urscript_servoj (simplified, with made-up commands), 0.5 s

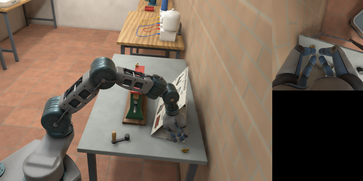R joints -29 74 37 81 1 45 -135, 573 -299 910, 18 -20 -96, 4 98 -20, 20, tips 0 -21 157, 18 0 156, 0 19 156, -18 0 156. Torso joints 570. Base. Camera -206 -577 1693, 69 47 -55, 59 -80 5
servoj([-0.5026, 1.2940, 0.6535, 1.4177, 0.0200, 0.7939, -2.3590])
rq_move(223)
set_thumb([0.000, -0.021, 0.157])
set_index([0.018, 0.000, 0.156])
set_middle([0.000, 0.019, 0.156])
set_ring([-0.018, 0.000, 0.156])
set_torso([0.570])
set_base([0.000, 0.000, 0.0000])

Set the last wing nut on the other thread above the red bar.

servoj([-0.1204, 0.8105, 1.0513, 0.9130, 0.0221, 1.1285, -2.2808])
rq_move(214)
set_thumb([0.000, -0.023, 0.158])
set_index([0.023, 0.000, 0.158])
set_middle([0.000, 0.023, 0.158])
set_ring([-0.022, 0.000, 0.158])
set_base([0.000, 0.000, 0.0002])
